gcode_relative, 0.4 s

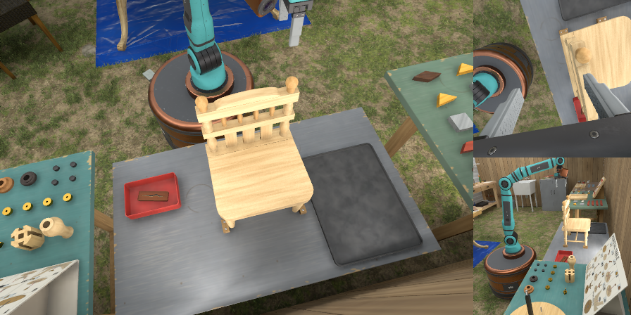R 450 -441 546, 0 -1 -100, 35 -93 1, 80. Base. Camera 460 -1000 970, -13 45 -88, 98 18 -6

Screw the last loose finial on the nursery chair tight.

G91 G1 X-4.9 Y12.6 Z6.1
